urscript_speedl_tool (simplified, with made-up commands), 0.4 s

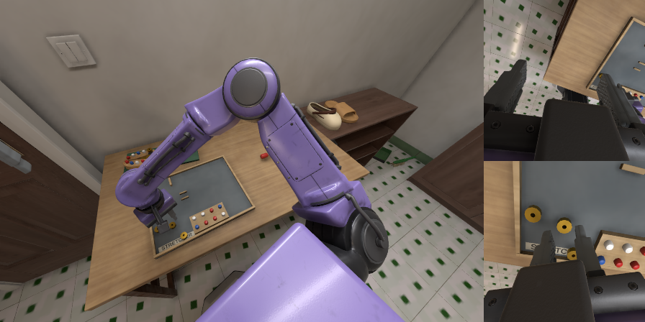R -246 536 206, 0 100 0, 65 0 76, 29. L -533 281 198, 0 100 0, 78 0 63, 94. Base. Head -39 49. Camera 597, 0 75 66, 100 0 0

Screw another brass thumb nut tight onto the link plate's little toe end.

right: speedl(in_tool([-0.003, -0.001, 0.057, 0.00, 0.00, 0.03]), a=5)
right: rq_move(169)
left: speedl(in_tool([0.000, 0.000, 0.000, 0.00, 0.00, 0.00]), a=5)
left: rq_move(0)
set_base([0.000, 0.000, 0.000])
set_head([0.00, 0.00])
